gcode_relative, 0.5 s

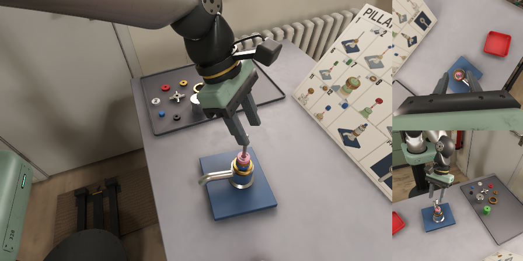R 675 -58 208, 28 -34 -90, -77 -64 0, 43. Base. Camera 527 -292 530, 13 63 -76, 95 -31 -9

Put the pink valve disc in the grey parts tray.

G91 G1 X-0.2 Y0.0 Z-65.3
